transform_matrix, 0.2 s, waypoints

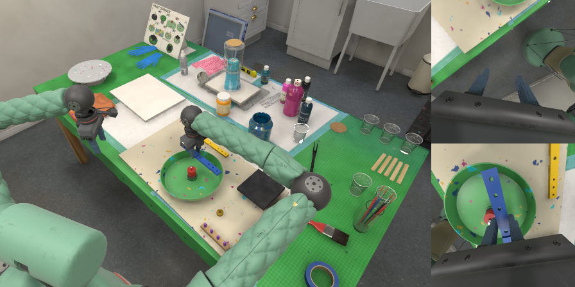R 717 3 162, 1 0 -100, 92 -38 1, 23. L 497 281 317, 0 -1 -100, -92 -39 0, 57. Base. Camera 8 -401 1061, 64 28 -72, 40 -92 0
right matrix: 0.384 0.923 0.008 0.717 0.923 -0.384 -0.001 0.003 0.002 0.008 -1.000 0.162; gripper: 0.023
left matrix: 0.393 -0.920 0.001 0.497 -0.920 -0.393 -0.006 0.281 0.006 0.001 -1.000 0.317; gripper: 0.057
base: 0.000 0.000 0.000

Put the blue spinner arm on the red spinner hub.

right matrix: 0.377 0.926 0.005 0.692 0.926 -0.377 0.004 0.021 0.005 0.003 -1.000 0.165; gripper: 0.012
left matrix: 0.393 -0.920 0.002 0.497 -0.920 -0.393 -0.004 0.280 0.005 0.000 -1.000 0.317
